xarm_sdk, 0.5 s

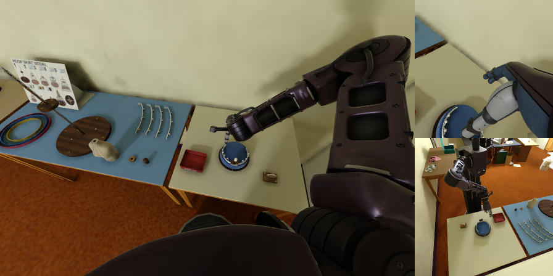R 465 -162 268, 10 7 -99, 94 -34 7, 81, tips 13 -11 103, 20 89 104, 5 90 105, -8 34 55, -18 33 50. Base. Head -10 56. Camera 121 -15 754, 55 -9 -83, -17 -99 0
arm.set_servo_cartesian([464.6, -161.8, 268.0, 175.7, -5.9, 70.2])
arm.set_gripper_position(850)
arm.move_thumb(12.6, -10.6, 103.2)
arm.move_index(19.8, 88.9, 104.3)
arm.move_middle(5.3, 89.6, 105.3)
arm.move_ring(-8.5, 33.7, 55.5)
arm.move_little(-17.6, 32.6, 49.9)
base.move(0.0, 0.0, 0.0)
head.move(-9.9, 55.9)

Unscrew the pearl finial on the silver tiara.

arm.set_servo_cartesian([412.2, -215.0, 240.8, 180.2, -0.1, 46.1])
arm.move_thumb(12.5, -10.3, 103.3)
arm.move_ring(-8.0, 33.8, 55.8)
arm.move_little(-18.1, 32.8, 50.6)
base.move(0.0, 0.1, 0.0)
head.move(-9.9, 55.8)
